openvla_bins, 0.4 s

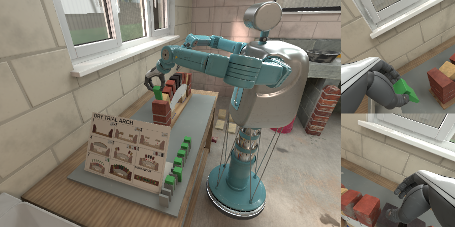R 20 -320 1211, -11 99 13, -94 -15 31, 39, tips 15 20 125, 21 74 125, 4 74 125. L -67 -126 852, 10 69 72, 94 17 -30, 31, tips 15 -24 124, 21 -69 125, 4 -70 125. Base. Camera 709, -2 -86 -50

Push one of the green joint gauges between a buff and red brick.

128 128 128 128 128 128 105 128 128 128 128 128 128 128 128 128 131 88 194 142 132 124 42 128 128 128 128 128 128 128 128 128 128 128 128
